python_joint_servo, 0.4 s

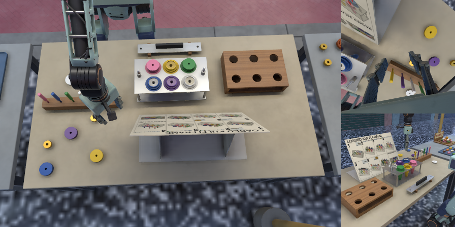R joints -7 39 -8 95 7 47 -49, 558 15 147, 0 0 -100, 71 -70 0, 66. Torso joints 405. Base. Camera 866 207 1022, -32 2 -95, 5 100 1
arm.servo_j([-0.123, 0.674, -0.132, 1.653, 0.117, 0.826, -0.853])
arm.gripper.move(0.066)
torso.move(0.405)
base.move(0.000, 0.000, 0.000)

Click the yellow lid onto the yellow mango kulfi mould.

arm.servo_j([-0.030, 0.890, -0.118, 1.366, 0.122, 0.894, -0.914])
arm.gripper.move(0.069)
